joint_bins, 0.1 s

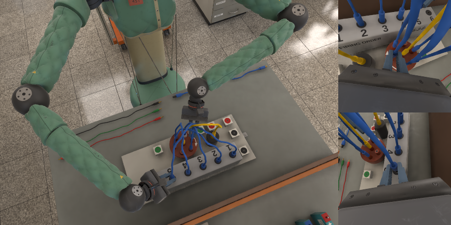R joints 86 38 -98 70 -43 70 -86, 927 -174 1022, -19 69 -70, 97 26 0, 16. L joints 82 37 -98 116 -143 57 66, 783 -18 1005, 62 -35 -70, -49 -87 0, 11. Torso joints 756. Base. Camera 1082 -183 1952, -42 10 -90, 35 93 -6

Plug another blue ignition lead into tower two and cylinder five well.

127 128 128 127 128 128 127 1 127 128 128 128 127 128 128 0 128 128 128 128
